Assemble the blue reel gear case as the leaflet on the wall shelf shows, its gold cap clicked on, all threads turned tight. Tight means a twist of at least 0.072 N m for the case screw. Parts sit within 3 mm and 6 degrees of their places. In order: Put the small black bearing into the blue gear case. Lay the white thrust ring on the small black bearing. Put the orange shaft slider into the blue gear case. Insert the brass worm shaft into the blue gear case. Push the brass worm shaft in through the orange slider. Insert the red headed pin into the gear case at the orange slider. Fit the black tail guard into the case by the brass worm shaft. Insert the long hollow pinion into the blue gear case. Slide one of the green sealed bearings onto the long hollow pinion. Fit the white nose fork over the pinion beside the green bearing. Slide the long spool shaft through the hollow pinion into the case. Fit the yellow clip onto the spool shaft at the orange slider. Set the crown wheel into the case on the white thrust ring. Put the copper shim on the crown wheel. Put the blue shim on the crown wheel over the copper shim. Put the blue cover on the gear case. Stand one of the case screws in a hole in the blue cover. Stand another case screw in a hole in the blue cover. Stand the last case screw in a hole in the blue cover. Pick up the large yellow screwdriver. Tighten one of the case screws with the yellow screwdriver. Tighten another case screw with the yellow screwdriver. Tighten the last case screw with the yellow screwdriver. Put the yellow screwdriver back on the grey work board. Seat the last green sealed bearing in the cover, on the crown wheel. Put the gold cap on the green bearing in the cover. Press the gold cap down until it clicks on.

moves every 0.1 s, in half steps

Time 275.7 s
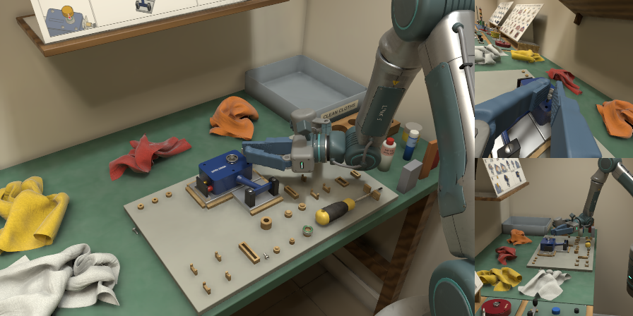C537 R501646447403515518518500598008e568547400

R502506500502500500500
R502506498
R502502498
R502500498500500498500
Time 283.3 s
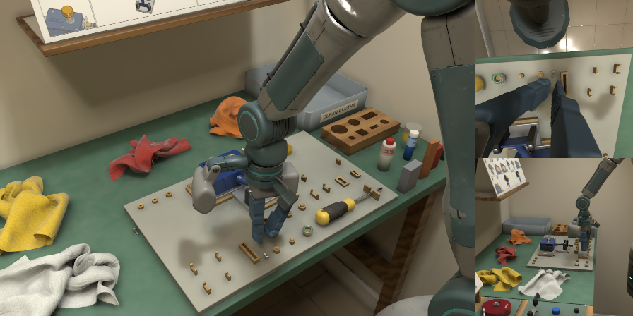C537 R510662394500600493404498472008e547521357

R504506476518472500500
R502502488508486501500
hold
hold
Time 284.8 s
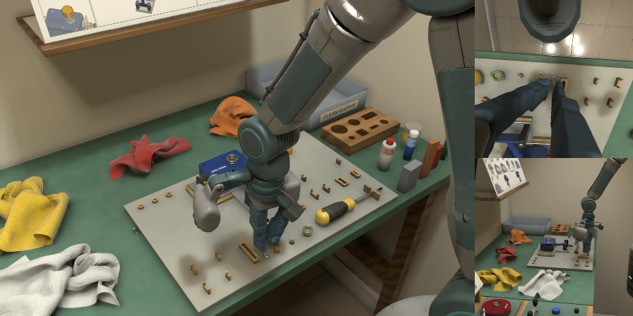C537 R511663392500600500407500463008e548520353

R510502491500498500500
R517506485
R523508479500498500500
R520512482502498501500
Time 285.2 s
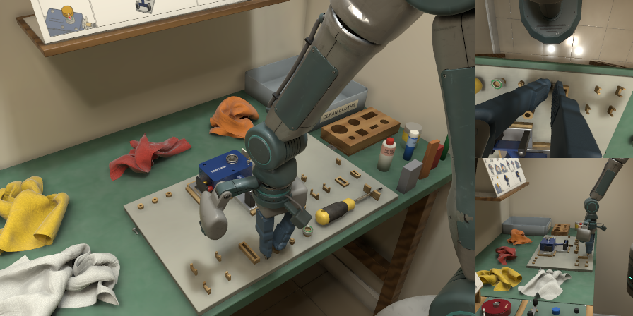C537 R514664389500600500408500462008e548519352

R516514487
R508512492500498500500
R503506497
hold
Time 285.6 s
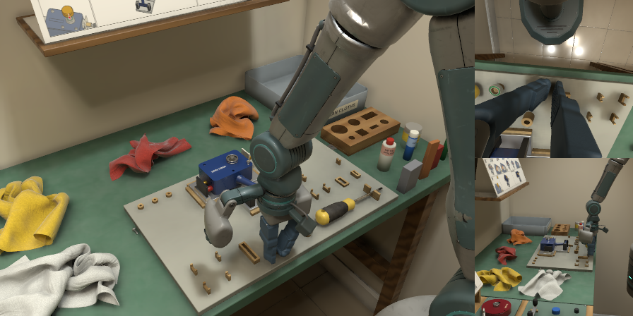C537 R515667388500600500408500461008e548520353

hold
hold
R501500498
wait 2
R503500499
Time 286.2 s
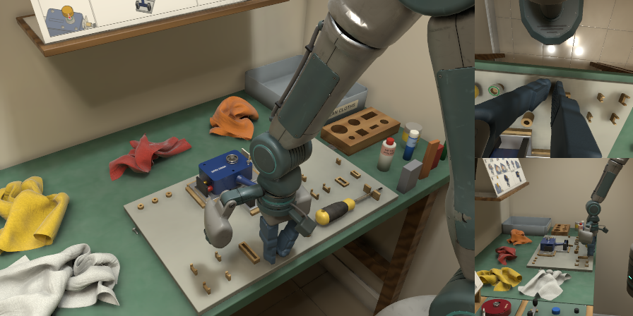C537 R515667388500600500408500461008e547520353

hold
R501502498
hold
R501502498
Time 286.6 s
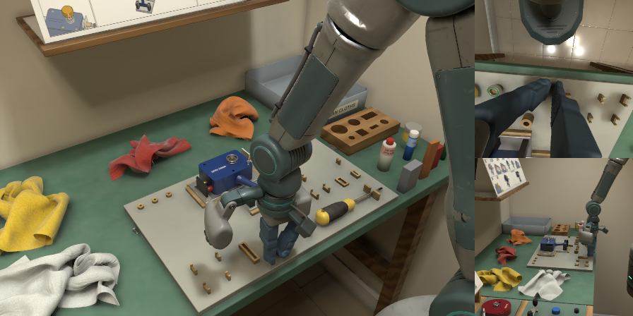C537 R515668388500600500408500461008e547520354

R501498498
hold
hold
hold
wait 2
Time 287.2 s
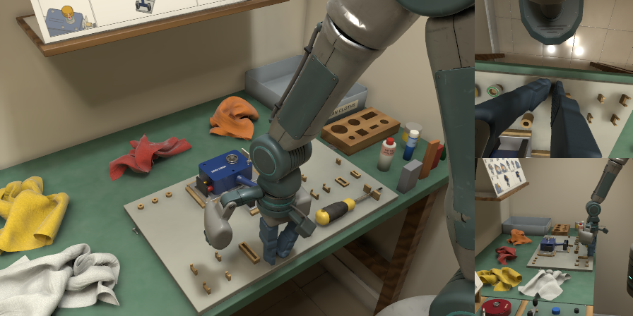C537 R515668388500600500408500461008e547520354

R503500499
hold
R504500495
R503500493
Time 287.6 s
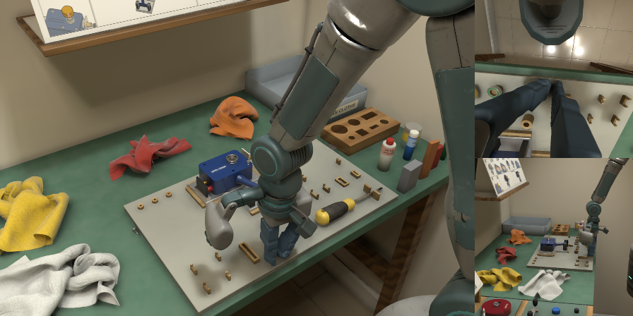C537 R516668387500600500408500461008e547520354

R504500491
R504500491
R505502489
R505502489
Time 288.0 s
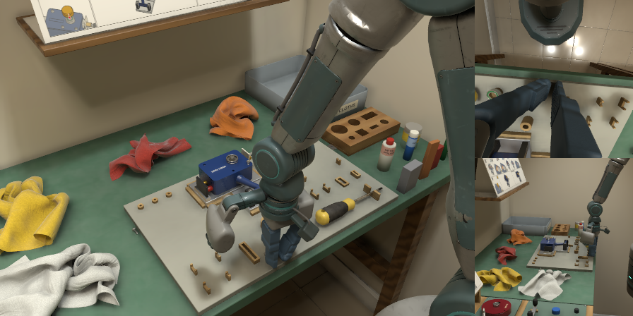C537 R516668386500600500408500461008e547520353

R505502489
R504502491
R504500491
R505498493
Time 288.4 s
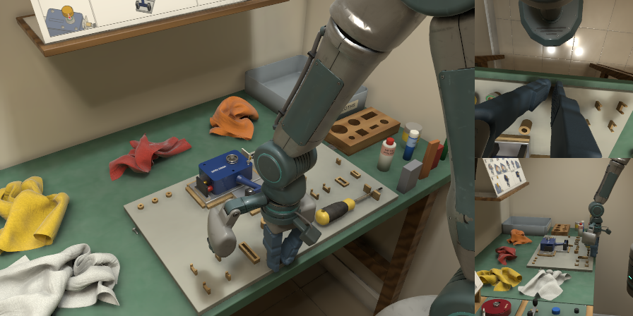C537 R517668384500600500408500461008e547520352

R505488493
R505478493
R502474494
R502478496
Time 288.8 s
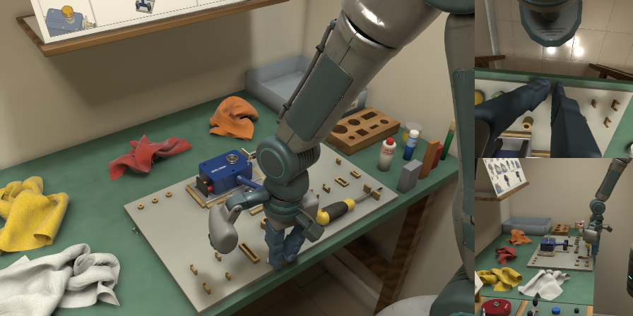C537 R517665383500600500408500461008e550518349

hold
hold
R501498498
hold
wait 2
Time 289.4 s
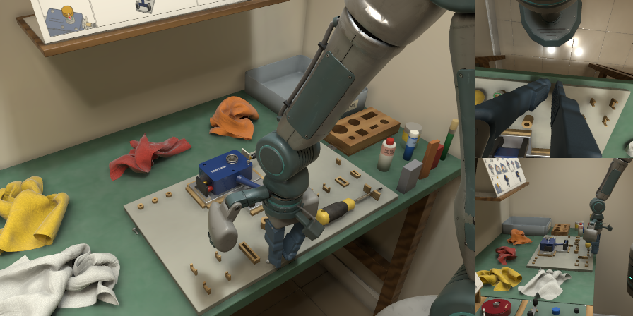C537 R517664383500600500408500461008e551517348

R503494499500494500500
R503492499501484498500
R501492498500464496500
R498494499499446493500
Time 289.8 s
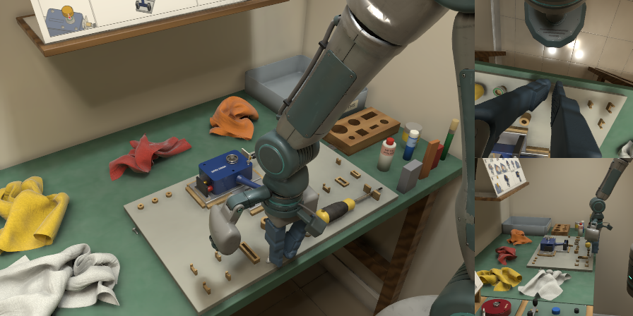C537 R518663383501600500411501454008e551517347

R498494499498432492500
R500496500498426493500
R500498500499424493500
R500498500497424492500
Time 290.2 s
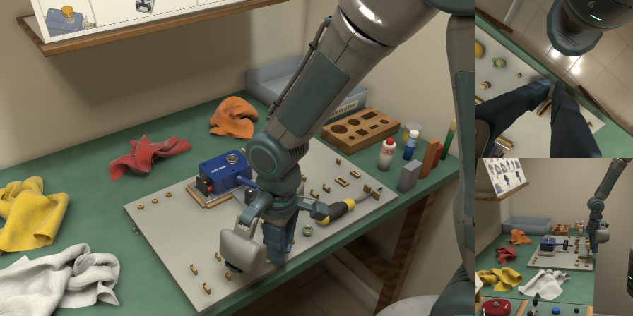C537 R517662383506600500445504417008e550518347

R500498500497426490500
R500498500496426491500
R500498500495424489500
R500496500493424489500
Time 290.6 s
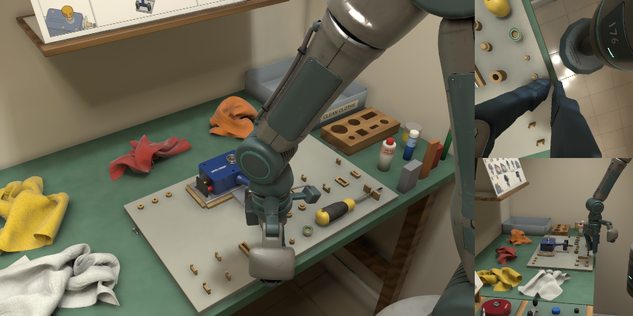C537 R517662383512599503497503400008e547518347

R500498500492426490500
R500498500494426489505
R500498500494426487500
R498496499493426488500
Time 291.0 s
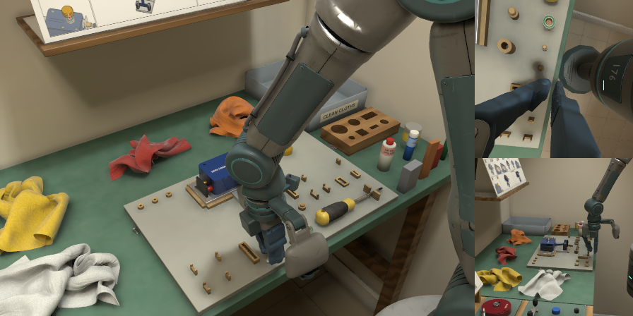C537 R516662384519598506555495417008e545519347

R500496500492426487500
R500498500491426486500
R500498500490426485497
R500498500490426485500
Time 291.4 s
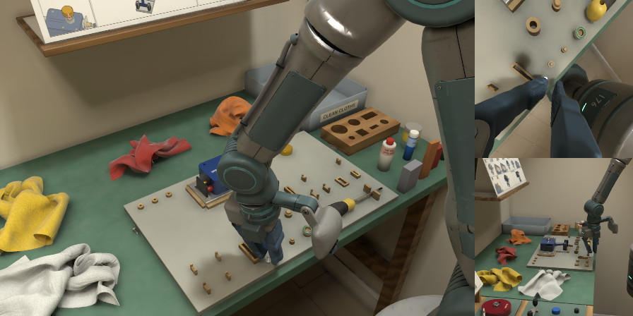C537 R516662384524597511589483458011e543520347

R500496500491428484500
R500496500489428484500
R498498500489426483500
R500498502490428482500
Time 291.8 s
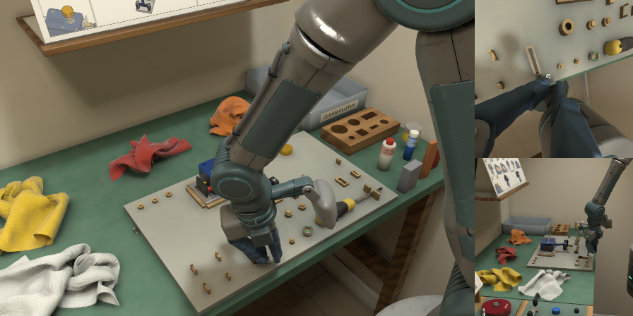C537 R515662384527595517595471511010e541520345

R500498500488430480500
R500496500489436480500
R500498500493452486500
R500498500495468493500
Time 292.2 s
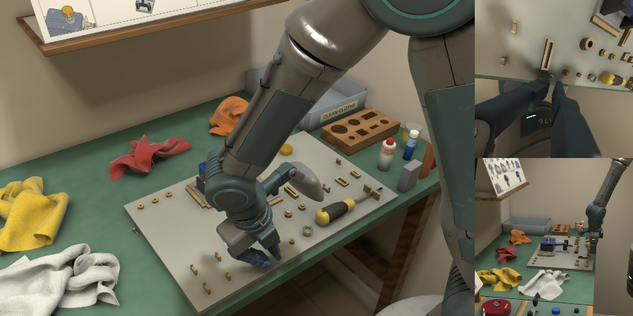C537 R515662384530593523576462553010e538521344

R502498501498484496500
hold
hold
hold
hold
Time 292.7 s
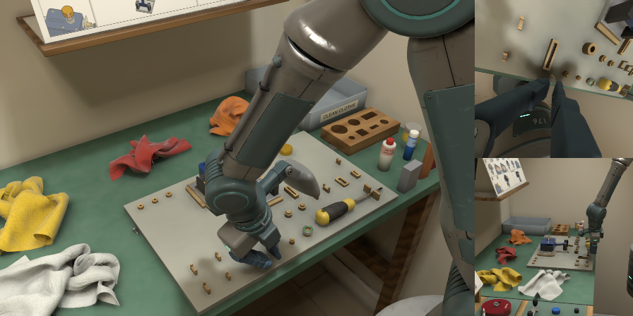C537 R515662385530592524571461559010e538521344

R504502501
R508508506
R510516510
R512522511
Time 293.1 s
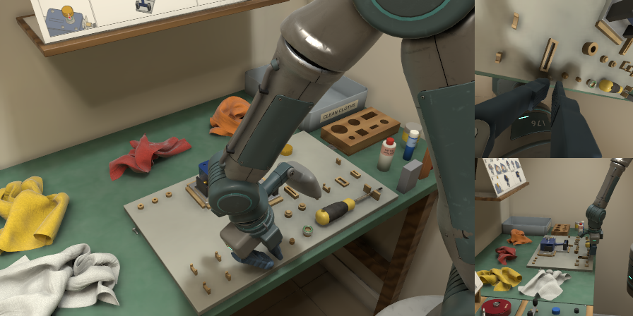C537 R516664386530592524571461559010e537522346

R510524507
R505520504
R502514501
R503508500
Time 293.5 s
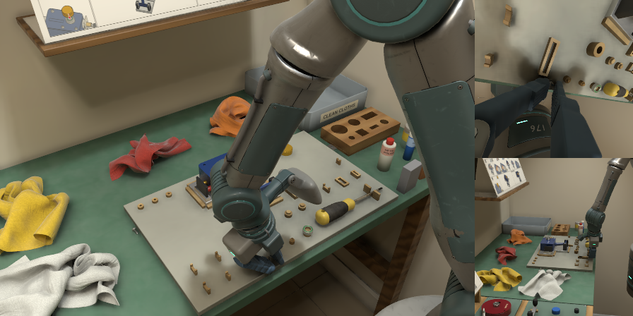C537 R517669387530592524571461559010e534524349

hold
hold
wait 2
R500500500
hold
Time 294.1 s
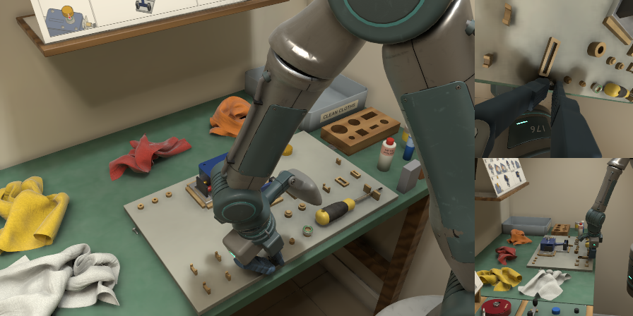C537 R517669387530592524571461559010e533524349

hold
R503500500
R503502500
hold
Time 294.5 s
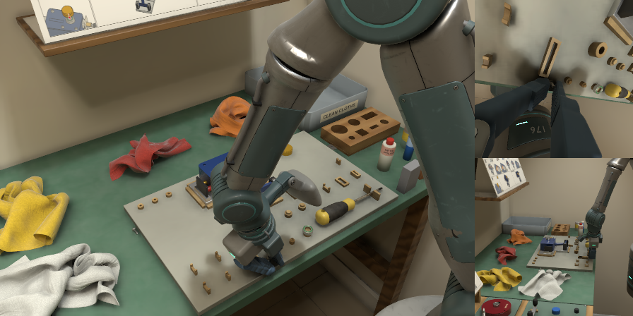C537 R517670387530592524571461559010e533524349

R501500498
R501500498
hold
R502502501502502501500
hold
R503498500500500500500
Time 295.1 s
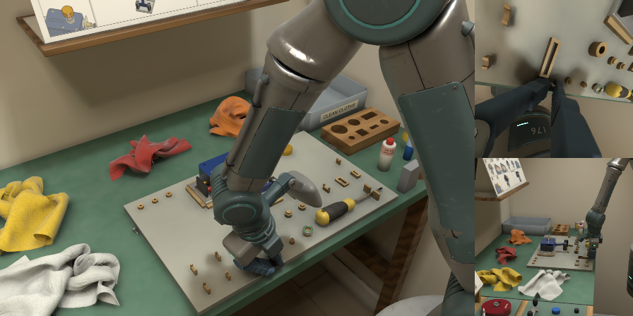C537 R517670387530592524572461558010e533525350

hold
hold
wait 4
R500498500
hold
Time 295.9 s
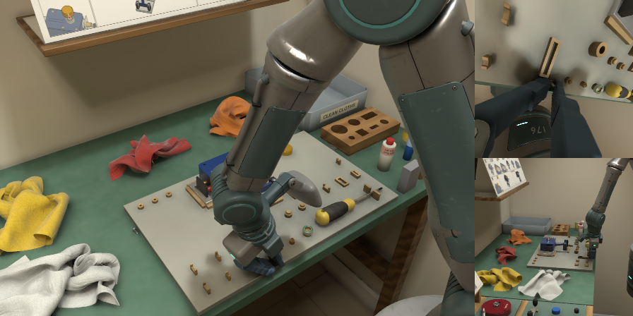C537 R517670387530592524571461558010e533525349

R500498497500500500503
R501498498500500500503
R501498498500500500497
R501500498504500495500
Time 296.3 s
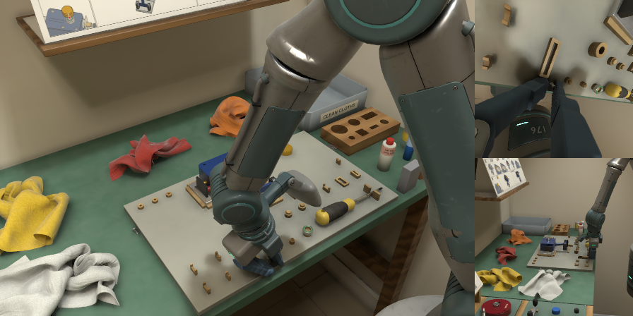C537 R517670387530592524571461558012e533525349

R501502498507500490500
R501502498508500489500
R501500498510500490500
R503500500
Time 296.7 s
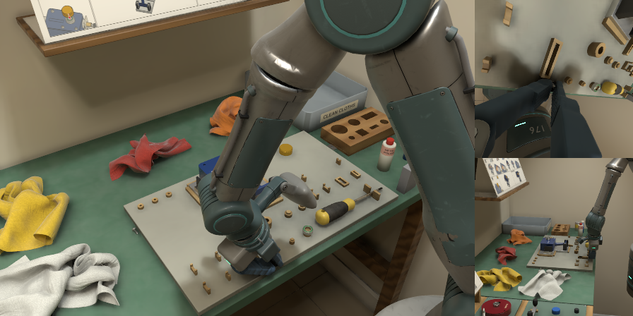C537 R517670387537588530568453556006e528527349

R503500500502500497500
hold
R503500500500500500495
hold
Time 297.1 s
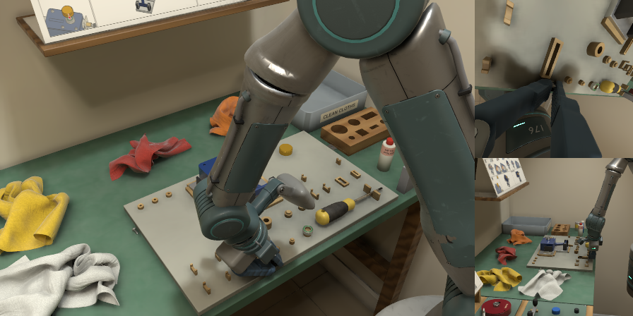C537 R517670387538587531567451555005e527527348

hold
hold
hold
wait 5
R502496501
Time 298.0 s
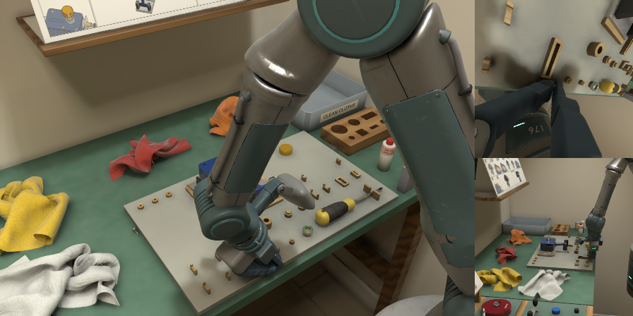C537 R517670387538587531567451555003e527527348

R500490503
R495480511
R486476522
R471480543
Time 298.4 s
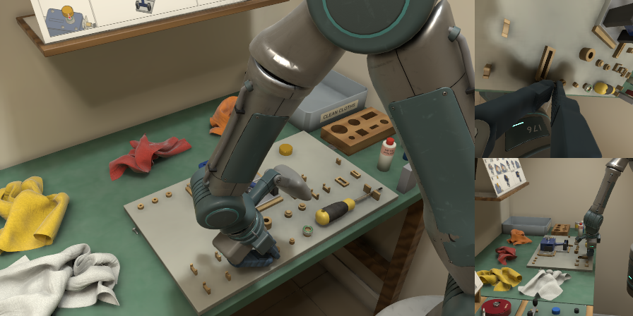C537 R515667389538587531568451555003e529526348

R456486564
R449496574
R451502573
R463504555
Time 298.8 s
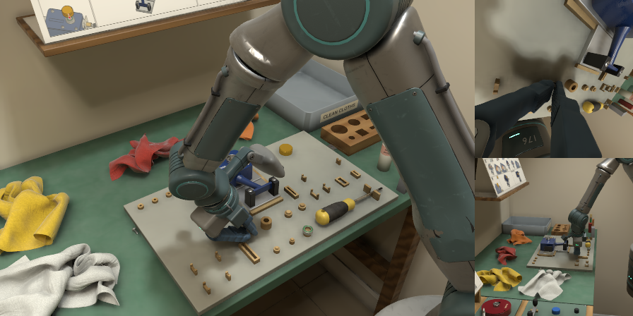C537 R505666404539587530567451555003e525531355

R477504535
R489502515
hold
hold
